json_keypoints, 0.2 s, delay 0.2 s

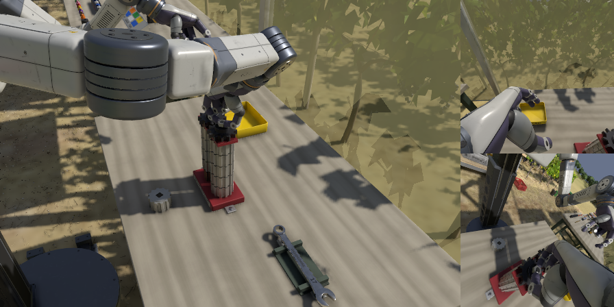R 543 -226 219, 0 0 -100, -50 87 0, 5, tips 19 32 106, 18 60 108, 7 45 62, -10 43 55, -22 42 51. L 574 40 292, 15 -56 -82, -97 -26 0, 72, tips 15 -3 124, 24 -90 125, 6 -90 125, -10 -40 66, -21 -39 60. Base. Camera 274 -877 677, 32 73 -61, 92 -40 1
{"right": {"points": [542.2, -226.6, 339.2, 549.1, -237.2, 219.2, 536.5, -215.4, 219.2], "thumb": [18.7, 32.2, 106.3], "index": [18.0, 60.0, 108.0], "middle": [6.7, 44.9, 62.4], "ring": [-9.9, 43.4, 55.4], "little": [-21.8, 41.5, 50.6]}, "left": {"points": [555.9, 107.0, 390.3, 529.1, 28.5, 292.2, 618.1, 52.2, 292.0], "thumb": [15.0, -3.3, 124.3], "index": [23.8, -90.3, 125.4], "middle": [6.0, -90.4, 125.4], "ring": [-9.8, -40.0, 66.3], "little": [-20.7, -38.8, 59.7]}, "base": [0.0, 0.0, 0.000]}

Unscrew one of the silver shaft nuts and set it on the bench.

{"right": {"points": [541.6, -225.7, 338.2, 552.0, -229.2, 218.2, 531.3, -221.7, 218.2], "thumb": [18.7, 32.7, 105.8], "index": [18.5, 59.1, 107.4], "middle": [6.8, 45.0, 62.3], "ring": [-10.2, 42.8, 55.5], "little": [-21.2, 41.1, 51.4]}, "left": {"points": [556.7, 107.1, 389.9, 529.7, 28.4, 291.9, 618.7, 52.1, 291.6], "thumb": [15.1, -3.0, 124.3], "index": [23.8, -90.5, 125.4], "middle": [6.0, -89.4, 125.3], "ring": [-9.8, -40.1, 65.5], "little": [-20.4, -38.8, 59.8]}, "base": [0.0, 0.1, 0.000]}
